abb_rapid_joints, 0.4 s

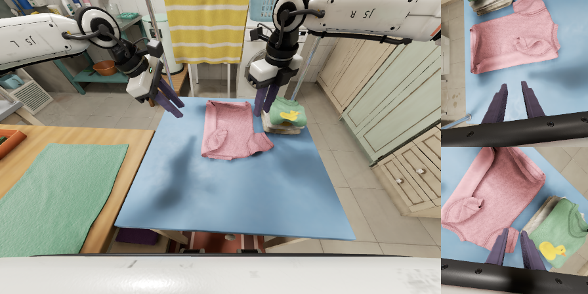R joints 112 26 -109 81 -74 81 24, 550 -139 911, 11 0 -99, 47 -88 5, 28. L joints 104 44 -101 92 -74 65 -47, 555 142 911, 21 -36 -91, -97 0 -23, 32. Torso joints 266. Base. Head 0 52. Camera 145 0 1228, 61 0 -79, 0 -100 0
T_ROB_R: MoveAbsJ [111.7,25.9,-109.0,81.2,-74.3,80.7,23.8], vmax, fine, tool0;
T_ROB_R: g_MoveTo 28.5;
T_ROB_L: MoveAbsJ [104.4,43.8,-100.5,91.8,-73.8,65.0,-47.1], vmax, fine, tool0;
T_ROB_L: g_MoveTo 31.9;
Set_torso [266.1];
Set_base [0.0,0.0,0.0];
Set_head [0.1,52.1];

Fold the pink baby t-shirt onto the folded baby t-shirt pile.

T_ROB_R: MoveAbsJ [112.4,28.9,-110.2,86.2,-72.1,81.5,40.1], vmax, fine, tool0;
T_ROB_R: g_MoveTo 31.5;
T_ROB_L: MoveAbsJ [105.4,50.3,-100.1,100.2,-73.3,66.8,-45.1], vmax, fine, tool0;
T_ROB_L: g_MoveTo 34.9;
Set_base [0.0,-0.1,0.0];
